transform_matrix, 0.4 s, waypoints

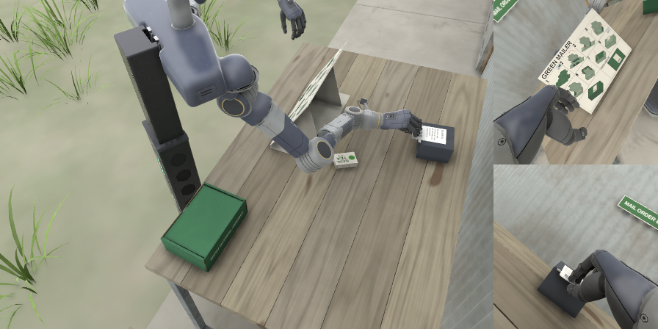R 690 -373 902, 58 -43 -69, 56 -41 72, 5, tips 15 34 125, 21 52 126, 4 56 124, -13 51 122, -27 51 109. L 534 217 1062, 0 0 -100, -12 99 0, 42, tips 15 -18 125, 21 -75 125, 4 -76 125, -13 -76 121, -27 -78 109. Base. Camera -247 -987 1922, 25 60 -76, 87 -48 -9
right matrix: 0.589 0.561 0.582 0.690 0.808 -0.406 -0.426 -0.373 -0.003 0.721 -0.693 0.902; gripper: 0.005; thumb: 0.015 0.034 0.125; index: 0.021 0.052 0.126; middle: 0.004 0.056 0.124; ring: -0.013 0.051 0.122; little: -0.027 0.051 0.109
left matrix: -0.992 -0.124 0.000 0.534 -0.124 0.992 0.000 0.217 0.000 0.000 -1.000 1.062; gripper: 0.042; thumb: 0.015 -0.018 0.125; index: 0.021 -0.075 0.125; middle: 0.004 -0.076 0.125; ring: -0.013 -0.076 0.121; little: -0.027 -0.078 0.109
base: 0.000 0.000 0.000

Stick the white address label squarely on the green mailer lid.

right matrix: 0.589 0.563 0.580 0.690 0.808 -0.408 -0.424 -0.374 -0.002 0.719 -0.695 0.900; gripper: 0.030; thumb: 0.015 0.022 0.124; index: 0.021 0.072 0.126; middle: 0.004 0.063 0.125; ring: -0.013 0.065 0.122; little: -0.027 0.066 0.109
left matrix: -0.992 -0.124 -0.001 0.534 -0.124 0.992 0.001 0.217 0.001 0.001 -1.000 1.062; index: 0.021 -0.076 0.125; middle: 0.004 -0.075 0.125; little: -0.027 -0.079 0.109
